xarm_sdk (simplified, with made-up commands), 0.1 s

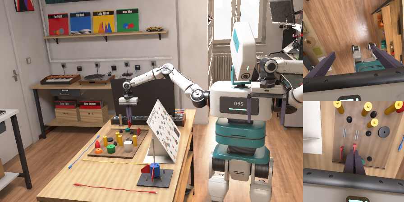R -19 -761 125, 7 1 -100, 17 -99 0, 3. L 344 142 353, 0 0 -100, 0 -100 0, 128. Base. Camera 1690 181 890, -87 -39 -31, -39 92 -7
right.set_servo_cartesian([-19.4, -761.0, 124.8, 179.8, -3.9, 9.8])
right.set_gripper_position(18)
left.set_servo_cartesian([344.4, 142.3, 352.5, 180.0, 0.0, 0.1])
left.set_gripper_position(850)
base.move(0.0, 0.0, 0.0)

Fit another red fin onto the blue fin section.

right.set_servo_cartesian([30.3, -740.5, 131.8, 179.9, -4.2, 9.8])
right.set_gripper_position(0)
left.set_servo_cartesian([344.7, 142.2, 352.5, 179.9, 0.0, 0.1])
base.move(0.0, 0.2, 0.0)
